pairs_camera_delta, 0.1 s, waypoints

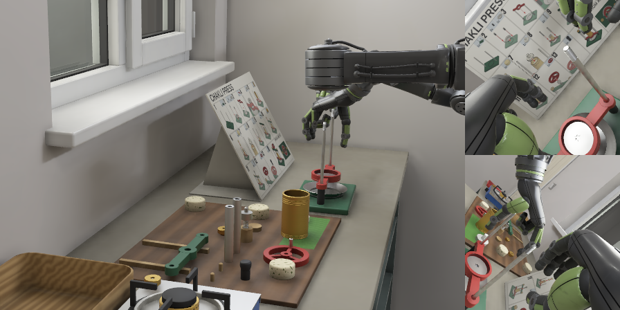R 268 -119 1991, -46 87 -19, -35 -37 -86, 30, tips 15 25 124, 21 69 126, 4 69 125, -12 70 122, -28 72 109. L 235 -42 1861, -9 96 26, 82 22 -52, 76, tips 15 -1 124, 24 -92 125, 6 -92 126, -10 -39 63, -22 -40 57. Base. Camera 588, 2 -97 -25

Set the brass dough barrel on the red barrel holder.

R: position x=+0 y=+0 z=+0 rotation rx=-0.3 ry=+0.0 rz=+0.1 grip=+1 thumb thumb_x=+0 thumb_y=+0 thumb_z=+0 middle middle_x=+0 middle_y=+1 middle_z=+0 ring ring_x=+0 ring_y=+1 ring_z=+0 little little_x=+0 little_y=+0 little_z=+0 | L: position x=-9 y=-22 z=-37 rotation rx=-0.1 ry=+0.7 rz=+0.2 grip=+1 thumb thumb_x=+0 thumb_y=+1 thumb_z=+0 index index_x=+0 index_y=+0 index_z=+0 middle middle_x=+0 middle_y=-1 middle_z=+0 ring ring_x=+0 ring_y=+0 ring_z=+1 little little_x=+0 little_y=+0 little_z=+2 | base forward=-1 left=+0 turn_left=+0.0
